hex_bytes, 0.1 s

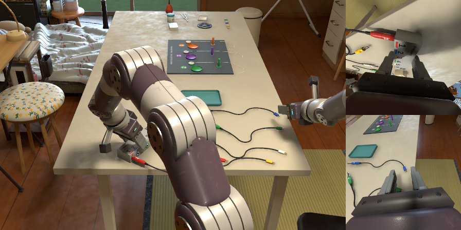R 382 672 1048, -23 49 84, 97 0 26, 40. L -111 703 910, 28 87 41, -83 0 56, 50. Camera 1500, 0 56 83, 100 0 0

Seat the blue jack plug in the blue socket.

8078038AE8187FC7F7A4680180080080080080093E
